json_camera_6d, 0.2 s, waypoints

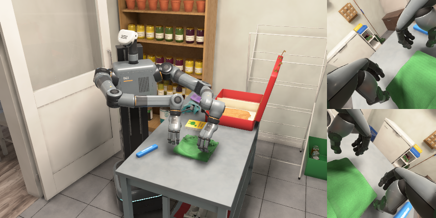R 75 170 1587, 3 83 55, -18 55 -82, 38, tips 17 20 123, 26 75 124, 6 75 124, -15 76 121. L 225 199 1517, 9 85 52, 62 -46 64, 39, tips 17 -20 124, 26 -75 125, 6 -75 125, -15 -75 121. Base. Camera 1748, -2 -90 -44
{"right": {"position": [0.075, 0.170, 1.587], "rotation": [0.983, 0.077, -0.168, -0.183, 0.546, -0.818], "gripper": 0.038, "thumb": [0.017, 0.020, 0.123], "index": [0.026, 0.075, 0.124], "middle": [0.006, 0.075, 0.124], "ring": [-0.015, 0.076, 0.121]}, "left": {"position": [0.225, 0.199, 1.517], "rotation": [-0.778, -0.266, 0.569, 0.621, -0.458, 0.636], "gripper": 0.039, "thumb": [0.017, -0.020, 0.124], "index": [0.026, -0.075, 0.125], "middle": [0.006, -0.075, 0.125], "ring": [-0.015, -0.075, 0.121]}, "base": [0.000, 0.000, 0.000]}

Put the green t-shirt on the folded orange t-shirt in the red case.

{"right": {"position": [0.079, 0.201, 1.596], "rotation": [0.983, 0.074, -0.168, -0.182, 0.515, -0.838], "gripper": 0.035, "thumb": [0.017, 0.022, 0.123], "index": [0.026, 0.072, 0.124], "middle": [0.006, 0.074, 0.125], "ring": [-0.015, 0.073, 0.121]}, "left": {"position": [0.226, 0.229, 1.527], "rotation": [-0.772, -0.268, 0.576, 0.631, -0.423, 0.650], "gripper": 0.033, "thumb": [0.017, -0.023, 0.124], "index": [0.026, -0.073, 0.125], "middle": [0.006, -0.072, 0.125], "ring": [-0.015, -0.073, 0.121]}, "base": [0.000, 0.000, 0.001]}
